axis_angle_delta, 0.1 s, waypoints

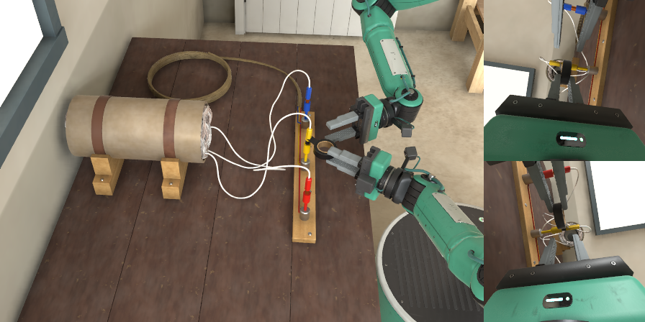R 503 71 103, 87 50 -1, 1 0 100, 34. L 502 150 100, 87 -49 1, 1 0 -100, 16. Base. Camera 627 1022 968, 6 -70 -72, -100 -8 -1

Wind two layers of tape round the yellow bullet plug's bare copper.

right position: 2.8 -1.9 0.0; rotation: -0.04 -1.00 0.01 0.4
left position: 2.7 2.2 0.1; rotation: -0.30 0.91 -0.29 0.3; gripper: 0.0
base: 0.0 0.0 0.0
